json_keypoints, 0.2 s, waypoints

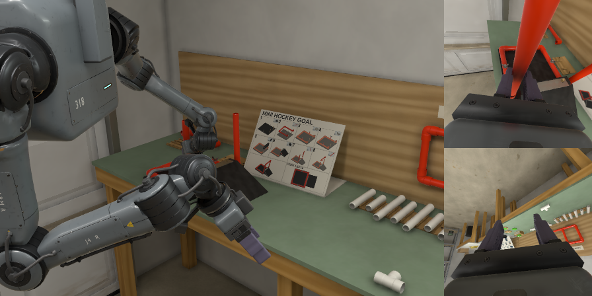R 429 -86 357, 52 22 -83, -39 92 0, 64. L 66 769 216, -50 72 -48, 82 57 0, 25. Base. Camera 526 -886 873, -18 92 -36, 98 18 -4
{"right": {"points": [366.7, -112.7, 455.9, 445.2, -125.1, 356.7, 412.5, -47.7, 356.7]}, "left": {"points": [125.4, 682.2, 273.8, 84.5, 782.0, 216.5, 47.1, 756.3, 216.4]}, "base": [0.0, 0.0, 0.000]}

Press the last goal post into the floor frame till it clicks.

{"right": {"points": [366.9, -112.7, 456.0, 445.4, -125.2, 356.9, 412.7, -47.8, 356.8]}, "left": {"points": [125.4, 683.5, 263.9, 74.5, 776.3, 206.5, 57.6, 764.7, 206.4]}, "base": [0.0, 0.1, 0.000]}
